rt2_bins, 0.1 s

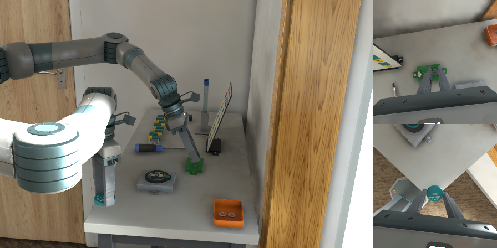R 481 -90 69, 0 0 -100, 54 -84 0, 55. L 732 207 49, 42 -4 -91, -9 -100 0, 19. Base. Camera 671 -1035 623, 2 94 -35, 100 -1 3

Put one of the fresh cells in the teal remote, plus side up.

0 128 128 128 128 128 128 165 119 120 132 128 128 128 230 128 128 128
